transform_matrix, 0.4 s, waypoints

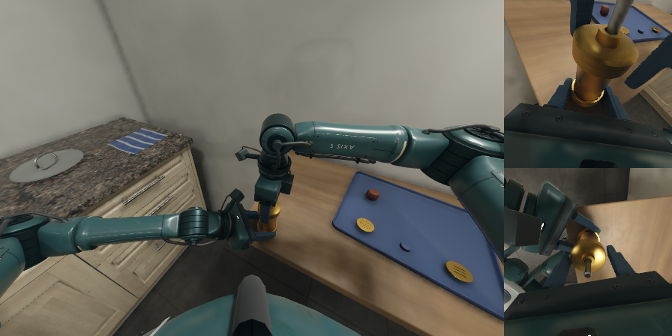R 393 -46 101, -1 1 -100, 93 -36 -1, 68. L 392 -40 19, 31 -81 -50, -93 -36 0, 57. Base. Camera 115 0 455, 78 0 -63, 0 -100 0
right matrix: 0.363 0.932 -0.014 0.393 0.932 -0.362 0.006 -0.046 0.001 -0.015 -1.000 0.101; gripper: 0.068
left matrix: 0.178 -0.934 0.311 0.392 -0.470 -0.359 -0.806 -0.040 0.864 -0.003 -0.503 0.019; gripper: 0.057
base: 0.000 0.000 0.000

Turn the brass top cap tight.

right matrix: 0.360 0.933 -0.014 0.393 0.933 -0.360 0.006 -0.046 0.001 -0.015 -1.000 0.101; gripper: 0.058
left matrix: 0.181 -0.933 0.311 0.391 -0.468 -0.360 -0.807 -0.040 0.865 0.001 -0.502 0.019; gripper: 0.047
